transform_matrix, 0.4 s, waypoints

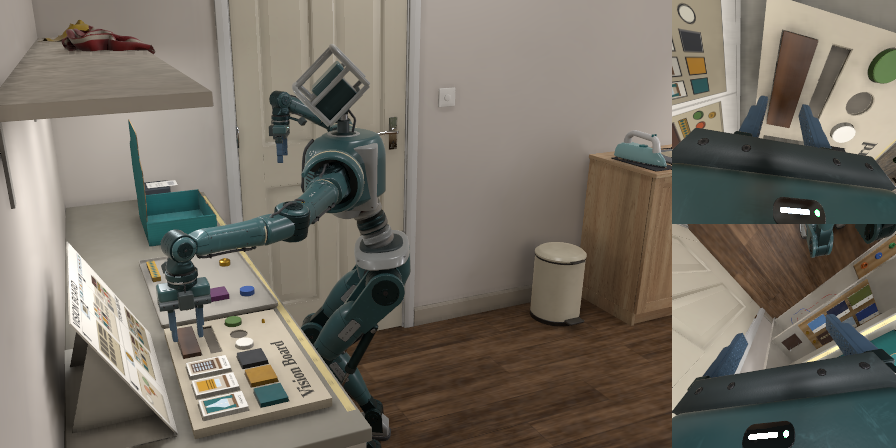R 280 -360 204, 0 0 -100, 0 100 0, 110. L 340 742 57, 0 1 -100, -91 -42 0, 45. Base. Camera -95 2038 767, 7 -94 -33, -100 -7 -2
right matrix: -1.000 -0.001 0.000 0.280 -0.001 1.000 0.000 -0.360 0.000 0.000 -1.000 0.204; gripper: 0.110
left matrix: 0.416 -0.909 -0.001 0.340 -0.909 -0.416 0.006 0.742 -0.006 -0.001 -1.000 0.057; gripper: 0.045
base: 0.000 0.000 0.000

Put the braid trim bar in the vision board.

left matrix: 0.424 -0.906 -0.004 0.416 -0.906 -0.424 -0.001 0.599 -0.001 0.004 -1.000 0.068; gripper: 0.030
